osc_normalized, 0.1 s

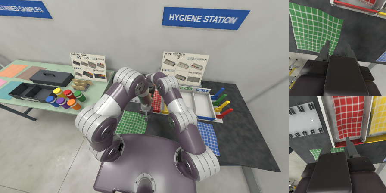R 532 57 140, 0 -1 -100, 0 -100 1, 50. L 334 54 143, 0 0 -100, 0 -100 0, 50. Base. Camera 13 13 865, 57 9 -82, 16 -99 0

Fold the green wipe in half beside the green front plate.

[0.000, 0.000, 0.000, 0.000, 0.000, 0.000, -0.07, 0.000, 0.000, 0.000, 0.000, 0.000, 0.000, -0.07, -0.140, 0.017, 0.001]
